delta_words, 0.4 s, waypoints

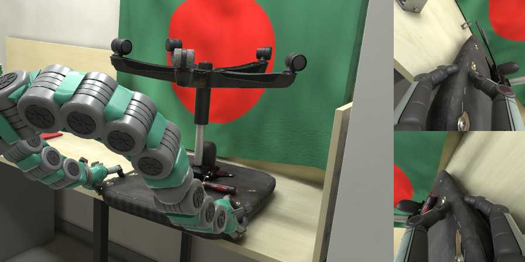R 160 536 1146, 45 34 83, 37 77 -52, 33, tips 0 -22 145, 12 17 146, -12 39 146. L -234 537 1362, 53 34 78, 63 -77 -9, 28, tips 0 24 144, 12 -10 145, -12 -33 146. Camera 591, 2 25 97, 100 -7 0

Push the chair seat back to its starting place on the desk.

R right 2 away 13 cw 1 close 16t500531485i500477490m500477496 L right 11 up 2 away 13 tipaway 0 close 18t500473488i500520490m500526493
